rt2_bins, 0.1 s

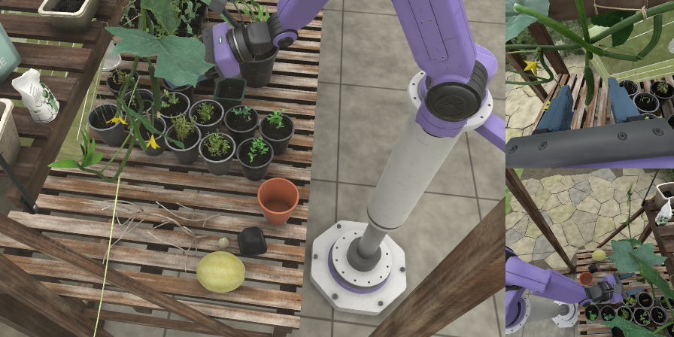R 438 -332 351, 80 -49 -34, -52 -85 0, 51. Camera 683 242 931, -33 -44 -84, -80 61 -1

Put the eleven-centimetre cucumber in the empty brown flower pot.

0 136 123 125 128 128 129 149
